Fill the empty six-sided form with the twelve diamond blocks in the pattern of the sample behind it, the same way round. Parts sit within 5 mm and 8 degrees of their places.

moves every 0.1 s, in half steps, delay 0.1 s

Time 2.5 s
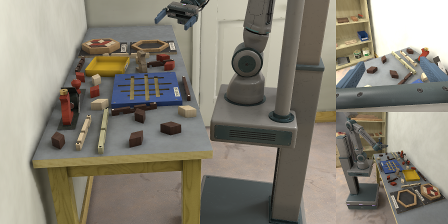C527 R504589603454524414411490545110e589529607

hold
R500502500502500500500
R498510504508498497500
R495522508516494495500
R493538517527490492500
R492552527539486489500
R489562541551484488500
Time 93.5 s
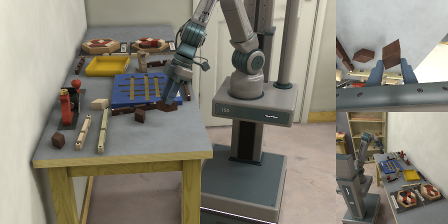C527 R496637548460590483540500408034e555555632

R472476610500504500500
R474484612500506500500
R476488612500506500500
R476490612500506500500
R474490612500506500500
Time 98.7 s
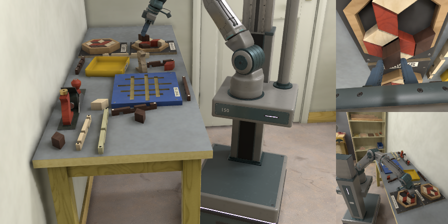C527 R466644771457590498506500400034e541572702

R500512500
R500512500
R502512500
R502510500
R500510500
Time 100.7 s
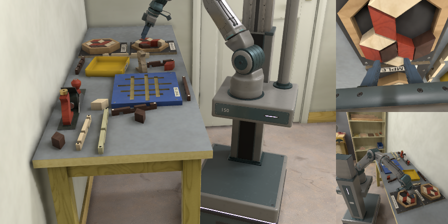C527 R466645769457590497508500400046e541572702

R501462402500480500500
R502470386500478500500
R502476384500478500500
R502480384498480500500
R501482382498478498500
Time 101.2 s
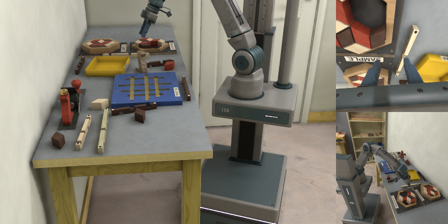C527 R467637742458590490525501403046e548560688

R503482381500478498500
R502484384500478500500
R502484384500478500500
R504484383498478500500
R503484381498478500500
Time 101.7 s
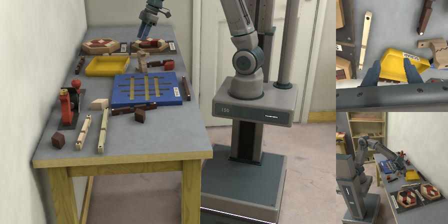C527 R468633711461590482544500410046e557553675

R503484381500478500500
R501488382500478500500
R503494381498480500500
R504498383498480498500
R504498383500478500500
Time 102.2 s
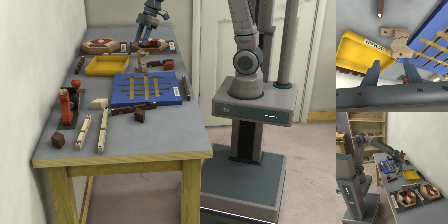C527 R469630680465590474560500420046e565549665

R501502382500478500500
R503504381500478500500
R503506381498478500500
R504508383498478500500
R504512383500478500500
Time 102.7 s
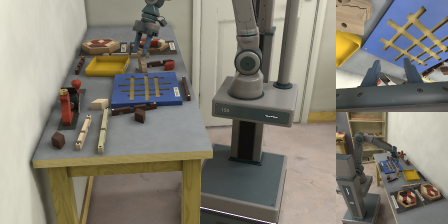C527 R470631650471590467575500433046e569548660

R504512383500478500500
R506512383498478500500
R504512383498480500500e475506494
R503512381500480500500
R504512383500480500500
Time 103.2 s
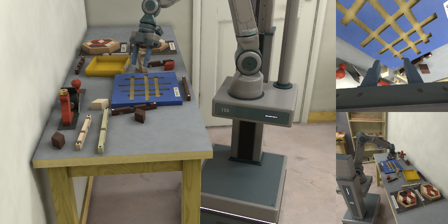C527 R471635619478590462586500449046e565549656

R503512381498478500500
R506512383498478500500
R504512385498478500500
R506512383500478500500
R504516385500480500500
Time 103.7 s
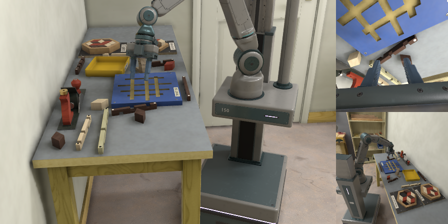C527 R473638589486590459594499467046e554552651

R504518385498480502500
R504524393498480502500
R503528408498482500500
R503528436500486500500
R502526466
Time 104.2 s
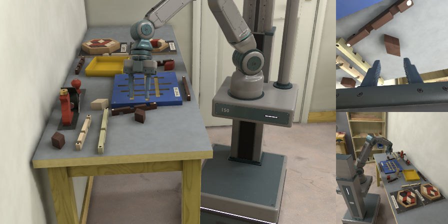C527 R474644561493590457599500484046e541559640

R501516488
R500508498498500500500
hold
hold
R500508500
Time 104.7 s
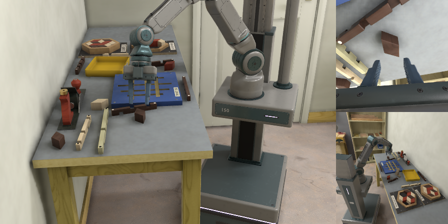C527 R474647559494590456599500486046e538562638

R500518500
R500528500502498500500
R500532500
R500530500
R500522502
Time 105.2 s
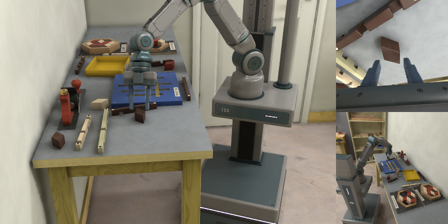C527 R474653559494590457599500487046e537563637

hold
R500502500
hold
R500500500
R500500500500500500485
hold
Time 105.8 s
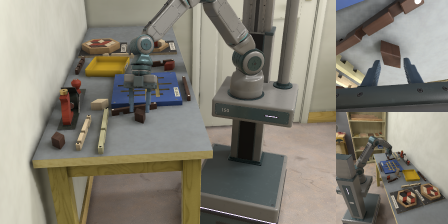C527 R474655559494590457599500487046e536564637

hold
hold
R500498500
R500488500500500500497
R500476502500502500497
R501454508500508500497
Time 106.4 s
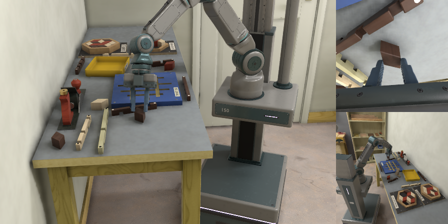C527 R474653559494590457599500487034e536564637

R499438518500518500497
R499426542500526500497
R501428570500530500497
R501440592500534500497
R501454602500534500500
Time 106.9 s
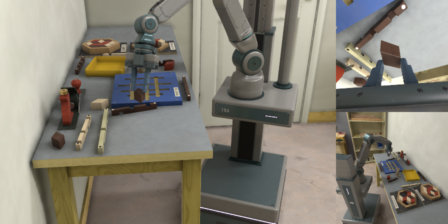C527 R474637570485590459594500467034e547556641

R502468608502534500500
R502476612502534500500
R502482612502534500500
R502486612500534500500
R502488614500532500500
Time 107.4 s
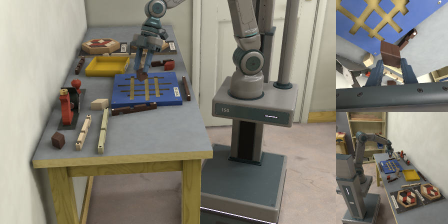C527 R474630598473590465580500439034e565549650

R502488616500534500500
R502488614502534500497
R502488614502534500500
R502488616502534498500
R504488616500534498500
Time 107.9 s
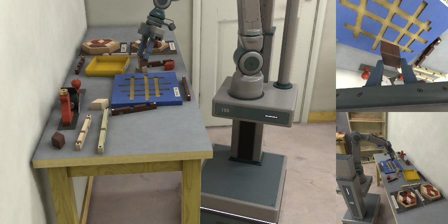C527 R475627628464590475557500418034e577547655

R504488614500534500497
R504488616502534500497
R502490616502534500497
R502492616502534500500
R504496616500534500500
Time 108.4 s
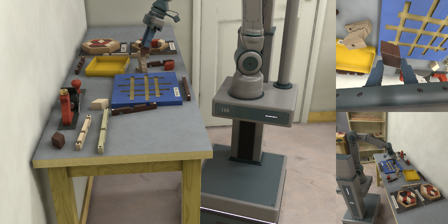C527 R475624659458590487530500405034e583546657

R506498616500534500500
R504500616500534500500
R504500616502534500497
R504504616502534500500
R506508616502534500500
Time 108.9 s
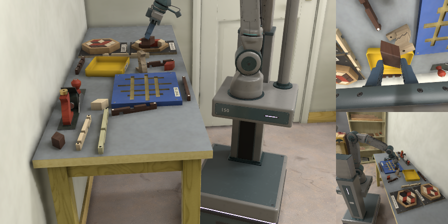C527 R477623686457590499502500400034e582546659

R506510616500534500500
R506512616500534502500
R506514616500534500497
R506514616502534500500e460508531
R506514616502534500500
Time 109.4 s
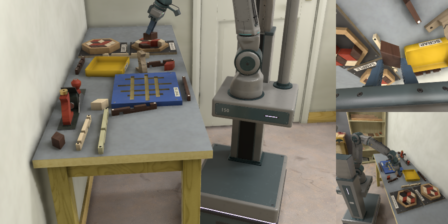C527 R478626719459590513469500405034e572548663

R510514616500534502497
R508514612500534500500
R506514614502534500500
R508516616502534500500
R508518614500534502500
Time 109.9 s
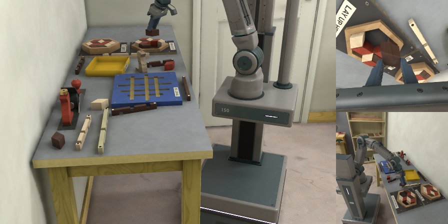C527 R480630749465590526442501419034e560551673

R510520614500534500500
R508522610500534500500
R507528598502530500500
R508532582502526500500
R506530552502518502500
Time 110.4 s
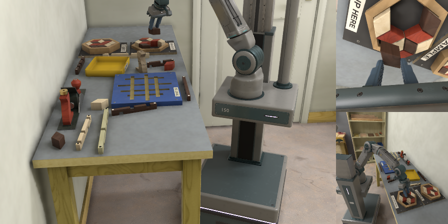C527 R482636777474590535421501439034e546561685

R502524524
R500512506500502500497
R500504502500502500497
R500500500500500500497
hold
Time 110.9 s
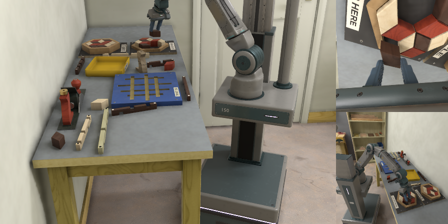C527 R482641782476590537417500445034e541564689

R500498498500500500497
hold
R500500500
hold
R500500500
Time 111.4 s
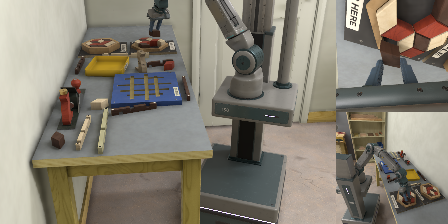C527 R482640782476590537417500445034e541564689

hold
R500502500
R500506500
R500508500
R500508500
R500510500
R502512500
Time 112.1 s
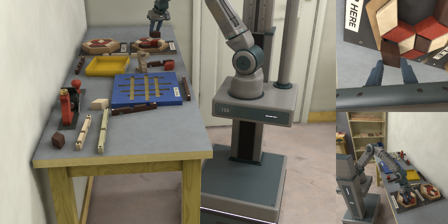C527 R482642782476590537417500444034e541565689

R502512500
R500512500
R500512500502500500497
R500512500
R500510500500500500497
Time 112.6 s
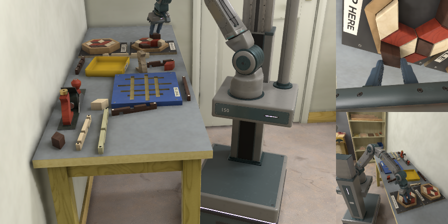C527 R482645782476590537417501444034e540565690

R500512500
R500512500500500500497
R502510500
R500510500
R500510500
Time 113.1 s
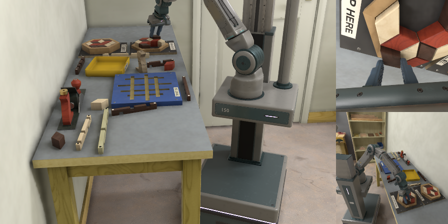C527 R482648782476590537417501444034e540566690

R500510500
hold
hold
hold
R500500500500500500512
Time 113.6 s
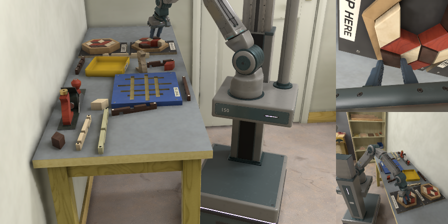C527 R482650782476590537417501444034e539566691

hold
hold
hold
R500496500
R500486498
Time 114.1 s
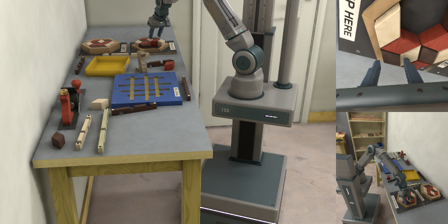C527 R482650782476590537417501444046e539566691

R499472492
R494460470500498500500
R488458443500496500500
R482462413500496500500
R478470395500496500500
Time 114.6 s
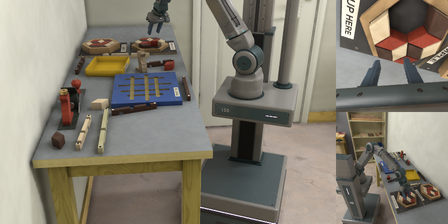C527 R481642774475589537418501443046e542563685

R476476387500496500500
R476482385500496500500
R476484385500494500500
R476484385500494500500
R476486385500496500500
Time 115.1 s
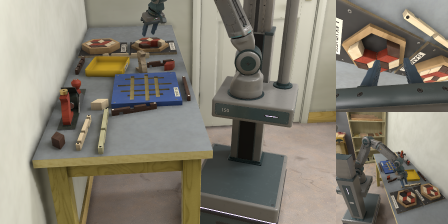C527 R475636745473589536420500439046e550555668

R478486385500496500500e537484463
R478486385500496500500
R478486387500496500500
R474488386500494500500
R476486385500494500500
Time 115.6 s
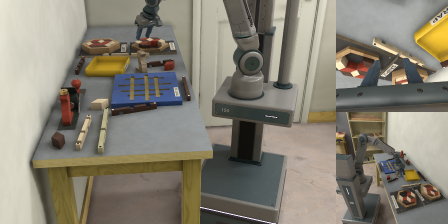C527 R469633715471589536423501437046e559551658

R478486385500494500500
R478490383
R476494383500496502500
R476498383500494502500
R476500385
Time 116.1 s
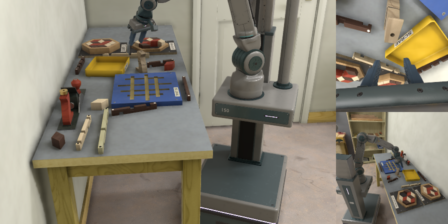C527 R463630688469588535425500434046e563550652

R476504385500496500500
R476508385500494500500
R478508385498494500500
R478512385498496500500
R476514385500496500500
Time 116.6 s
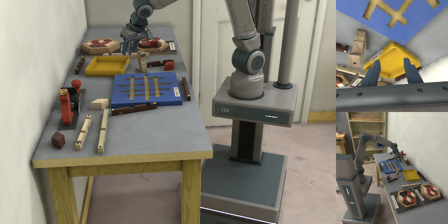C527 R457631655467588533428500430046e559551644

R476514385500494500500e469518462
R476514385500494500500e469520462
R478512387500494502500
R478514385
R478514385500496500500
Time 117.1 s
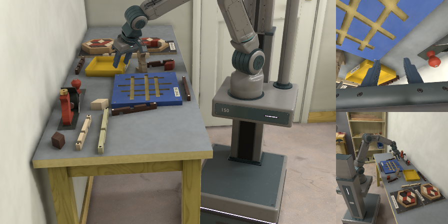C527 R451635625465588533432500427046e552556633

R476514387500494500500
R476514387
R478514385500494502500
R476514385
R478512391500494500500
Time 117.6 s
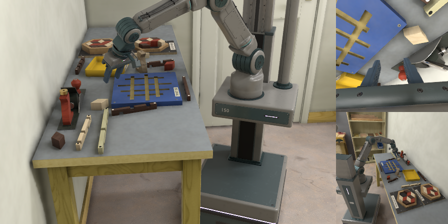C527 R445638595463587532435500424046e543567617

R479512399
R482512415500496500500
R488508439
R493504464
R497500486
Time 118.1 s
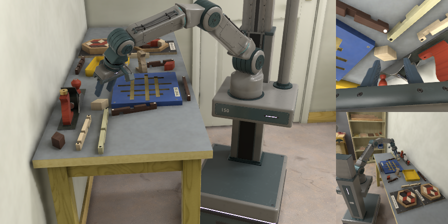C527 R441641573463587531437501422046e535581604

hold
hold
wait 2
B502500500
B509500500
B523500499
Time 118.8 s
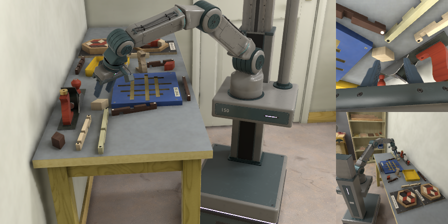C527 R440641572462587531437500422046e534582603

B537500499
R498502496500500500500 B550500499
B558500499
B563500499
B563500499
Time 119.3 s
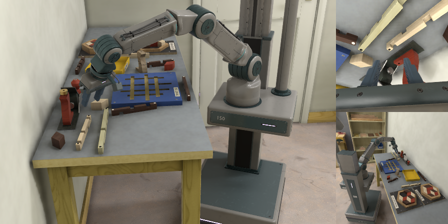C527 R432641550462587531437500423046e527582585

B560500499
B553500499
B543500499
B530500499
B516500499
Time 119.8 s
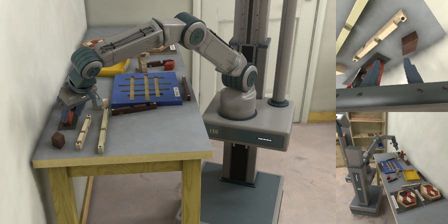C527 R422641525463587531436500423046e517582557

hold
hold
hold
hold
hold
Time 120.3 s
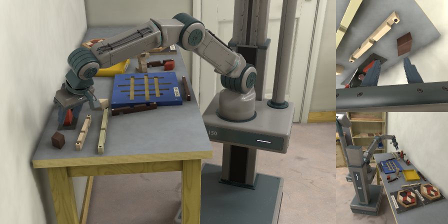C527 R421641523463587531436500423046e515582554

R498500500
R490504499
R478512496
R459524493
R447538490500498500500
R457548493
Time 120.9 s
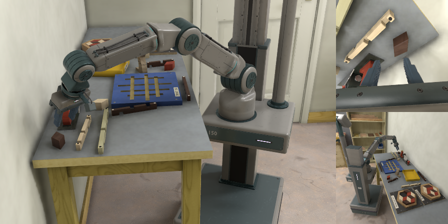C527 R417643522463587531436500423046e511588552

R478548496
R494536498
R498526500
hold
hold
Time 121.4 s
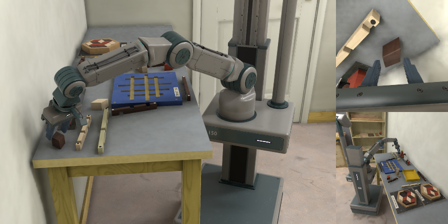C527 R410654521462587531437500422046e506596550

R502500500
hold
hold
R498498500500500500485
hold
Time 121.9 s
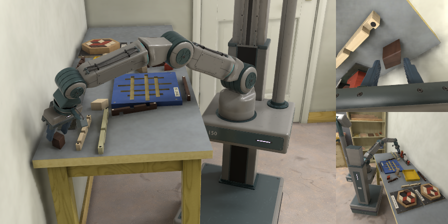C527 R411654521462587531437500422046e506596550

R500500500
hold
R502498500
R500490500500500500497
R500474500500500500497
R500452502500498500497
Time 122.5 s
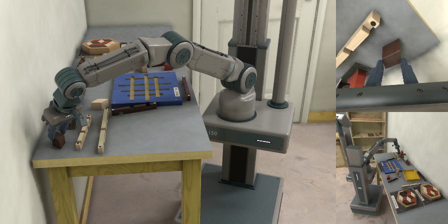C527 R411653521462587531437500422034e506596550

R500430506500496500497
R503410518500492500497
R508400529500490500497
R516402549500490500500
R521412565500492500497
